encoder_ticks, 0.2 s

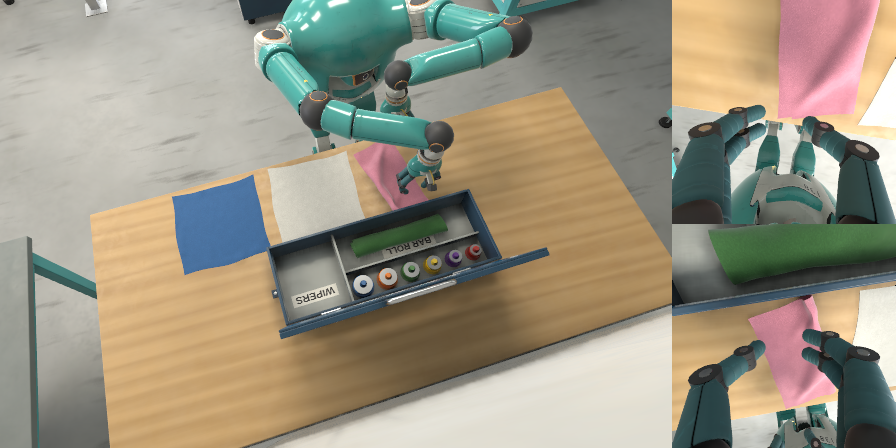R joints 136 24 -85 57 -74 96 -24, 567 57 97, 0 -9 -100, -7 -99 9, 40, tips 0 -29 146, 12 28 146, -12 28 147. L joints 141 57 -86 125 -67 83 12, 365 62 93, 1 6 -100, 12 -99 -5, 40, tips 0 30 146, 12 -28 147, -12 -28 147. Torso joints 343. Base. Camera 1064 -298 1180, -38 9 -92, 27 96 -2
3594,2320,1079,2695,1202,3142,1770,40,0,-29,146,12,28,146,-12,28,147,3653,2694,1071,3470,1286,2993,2189,40,0,30,146,12,-28,147,-12,-28,147,343,0,0,2048

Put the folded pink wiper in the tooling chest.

3597,2358,1095,2737,1215,3138,1791,40,0,-30,146,12,28,146,-12,28,146,3662,2693,1080,3441,1301,3004,2192,41,0,30,146,12,-28,146,-12,-28,147,343,0,0,2048
